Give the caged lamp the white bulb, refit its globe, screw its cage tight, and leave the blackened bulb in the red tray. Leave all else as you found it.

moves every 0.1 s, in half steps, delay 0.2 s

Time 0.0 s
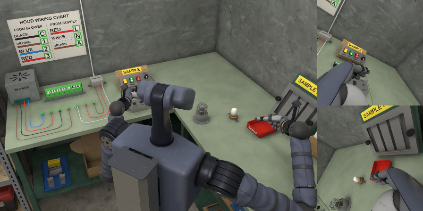C535 R613711520430530565571539559096t515488623i521606624m504606625r487607622l472604602e620736410 L477713580584527546547502412096t515512623i521394624m504394625r487393622l472396602e436771497

hold
R500496500 L500496500
R500484500e500484500 L500484500e500484500
R500468500e500466500 L500468500e500466498
R500454500e500456500 L500454500e500456502
R499446498e503452503 L498446500e499452512
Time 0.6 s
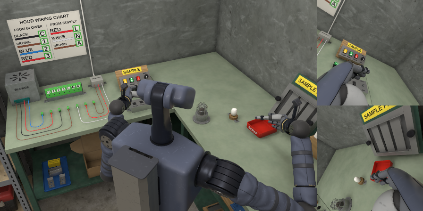C535 R614709521430530564571539559096t515488623i521606624m504606625r487607622l472604602e620735410 L478710580584527546547502412096t515512623i521394624m504394625r487393622l472396602e436770498

R500448500e503452503 L500448500e499454512
R500456500e502458500 L500456500e500458502
R500460500e500460500 L500460500e500460498
R500458500e500460500 L500460498e500460498
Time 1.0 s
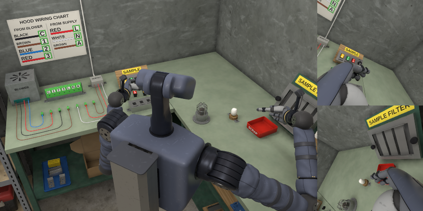C535 R613698520430530564571539559096t515488623i521606624m504606625r487607622l472604602e621725410 L477699580584527546547502412096t515512623i521394624m504394625r487393622l472396602e436760500

R500460500e500460500 L500462500e501460496
R500462500e498460500 L500462500e501460496
R500466500e497462497 L500466500e500462490
R500478500e495472495 L500478500e500470484
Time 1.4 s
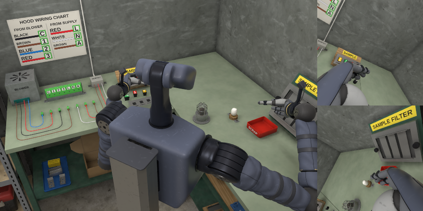C535 R613689520430530564571539559096t515488623i521606624m504606625r487607622l472604602e621716410 L477691580584527546547503412096t515512623i521394624m504394625r487393622l472396602e436751499

Le500486490
hold
hold
hold
